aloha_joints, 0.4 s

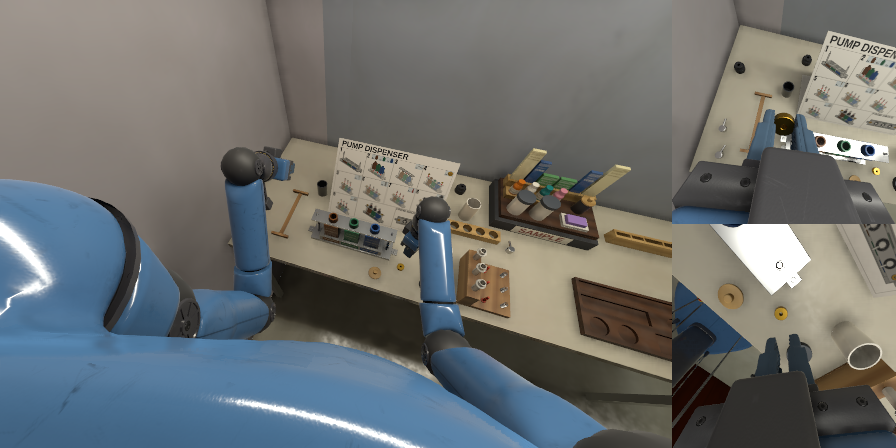R joints -15 16 91 0 -107 -45, 513 -96 938, 0 0 -100, 87 -49 -1, 14. L joints 17 9 133 11 -98 -9, 542 313 1158, 71 2 -70, 3 -100 0, 23. Torso joints 777. Base. Head 18 58. Camera 96 21 1688, 50 16 -85, 31 -95 0
[0.293, 0.153, 2.325, 0.184, -1.703, -0.160, 0.25, -0.268, 0.277, 1.594, 0.006, -1.874, -0.785, 0.15, 0.777, 0.000, 0.000, 0.000, 0.312, 1.018]

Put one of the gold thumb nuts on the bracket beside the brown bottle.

[0.292, 0.154, 2.325, 0.184, -1.703, -0.160, 0.15, -0.273, 0.260, 1.490, 0.006, -1.753, -0.781, 0.15, 0.777, 0.000, 0.000, 0.000, 0.312, 1.018]
